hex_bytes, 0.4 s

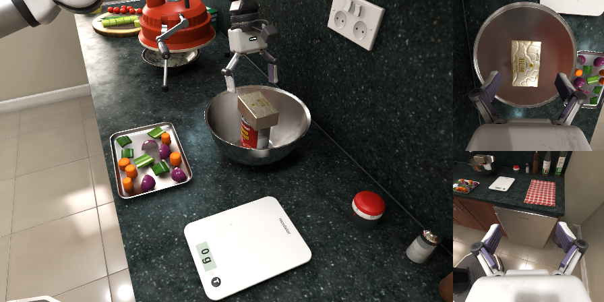R -330 306 -252, 74 36 57, 62 -4 -78, 96. L 61 391 628, 14 94 -32, -91 0 -40, 96. Camera 581, 0 69 73, 100 0 0

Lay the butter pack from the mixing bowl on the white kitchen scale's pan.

7FE8007FC8008008000007D479E965800800800000
